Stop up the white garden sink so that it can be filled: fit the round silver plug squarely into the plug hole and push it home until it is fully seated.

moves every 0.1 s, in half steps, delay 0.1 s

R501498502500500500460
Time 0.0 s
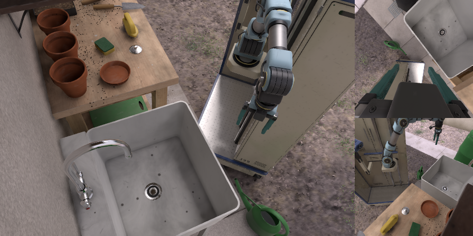C557 R582706372500600500407500536080e597641461

R487502509500502500500
R469506523498504501500
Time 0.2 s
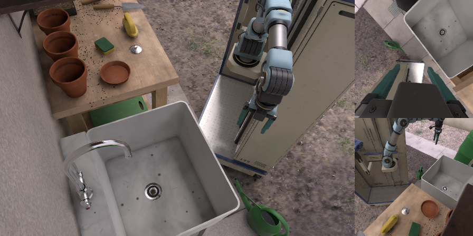C557 R581706373500600501407500536067e597641462

R446508539496508502500
R426512552496512505500
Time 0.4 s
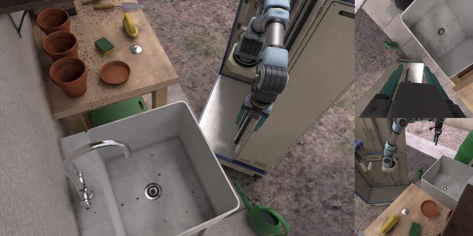C557 R578707375499600500407499538053e597640463

R414516560496512505500
R414516565496512505500
